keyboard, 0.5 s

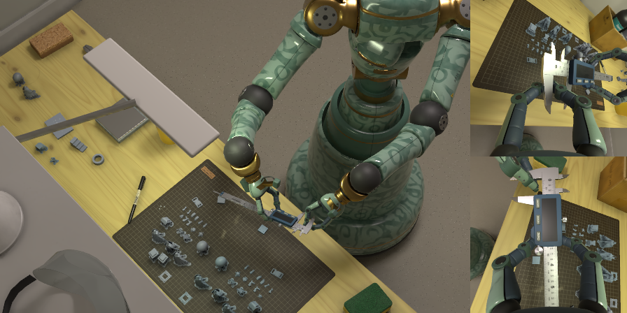R 35 1499 771, 44 74 -51, -50 -27 -82, 24, tips 0 -18 95, 0 17 96. L 111 1505 742, -71 60 -35, -67 -45 58, 0, tips 0 4 95, 0 0 94. Camera 1629, -3 85 52, 100 4 0

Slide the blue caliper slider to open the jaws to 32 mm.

R> a7 f1 w4 x15 L> thumb 0 1 1 index 0 -2 2
